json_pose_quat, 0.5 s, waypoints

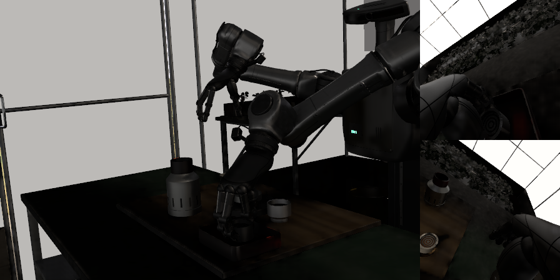R 558 -130 206, 0 0 -100, 100 0 0, 104, tips 9 -10 133, 25 112 135, 7 113 135, -11 113 131. L 749 383 49, 0 0 -100, -87 -50 0, 43, tips 13 -19 134, 26 -78 135, 7 -78 136, -11 -46 60. Camera 1082 1141 351, -35 -92 -16, -93 36 -6
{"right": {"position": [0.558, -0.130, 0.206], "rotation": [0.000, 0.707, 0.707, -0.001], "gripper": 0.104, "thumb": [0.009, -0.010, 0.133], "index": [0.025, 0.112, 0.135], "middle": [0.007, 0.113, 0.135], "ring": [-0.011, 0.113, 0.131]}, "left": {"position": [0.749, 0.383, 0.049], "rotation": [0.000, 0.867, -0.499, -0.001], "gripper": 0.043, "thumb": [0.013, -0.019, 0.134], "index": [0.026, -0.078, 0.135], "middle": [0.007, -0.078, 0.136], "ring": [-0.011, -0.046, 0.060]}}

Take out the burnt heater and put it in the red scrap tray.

{"right": {"position": [0.559, -0.130, 0.206]}, "left": {"position": [0.749, 0.383, 0.054], "rotation": [0.001, 0.869, -0.495, -0.001], "gripper": 0.046, "thumb": [0.013, -0.017, 0.134], "index": [0.026, -0.080, 0.136], "middle": [0.007, -0.080, 0.136]}}
